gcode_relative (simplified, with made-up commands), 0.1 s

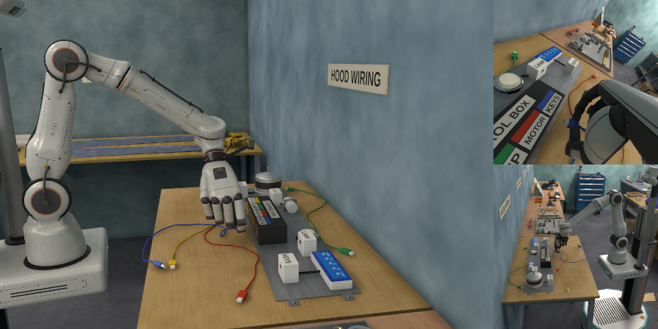R 536 -142 29, 13 -1 -99, -15 -99 -1, 2, tips 24 49 154, 30 82 157, 9 64 89, -14 61 80, -31 60 72. Base. Camera 251 -1172 483, 29 93 -24, 95 -30 -2

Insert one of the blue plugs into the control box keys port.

G91 G1 X3.5 Y-1.2 Z-2.1 A0.0 B-0.3 C-0.2 S0.5
